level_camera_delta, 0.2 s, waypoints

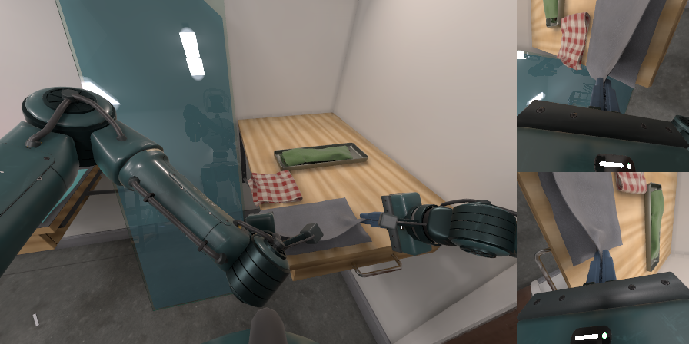R 264 390 317, -27 70 66, -14 -71 69, 2. L 19 389 271, 9 69 72, 13 71 -69, 2. Base. Head 2 38. Camera 1259, 0 61 79, 100 0 0

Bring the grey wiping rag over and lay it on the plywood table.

R501513492505500501501 L501514491506501501501 B500500500 E500500
